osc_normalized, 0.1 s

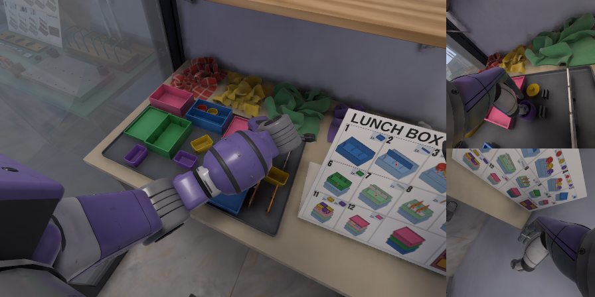R 261 -272 281, -79 -26 -55, 60 -48 -64, 46, tips 15 16 124, 21 78 125, 4 78 125, -12 79 122. L 561 91 31, 8 5 -100, -82 -56 -9, 8, tips 15 -30 125, 15 -63 126, 7 -44 74, -10 -40 66. Base. Head 24 54. Camera 135 30 566, 54 24 -81, 41 -91 0

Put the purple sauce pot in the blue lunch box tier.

[0.000, 0.000, 0.000, 0.000, 0.000, 0.000, 0.04, 0.000, 0.000, 0.000, 0.000, 0.000, 0.000, 0.000, 0.000, 0.000, 0.000, 0.000, 0.000, 0.000, 0.000, 0.000, 0.000, 0.000, 0.000, 0.99, 0.000, -0.013, 0.000, 0.000, 0.013, 0.000, 0.000, 0.000, 0.000, 0.000, 0.000, 0.000, 0.000, 0.000, 0.000, 0.000, 0.000]
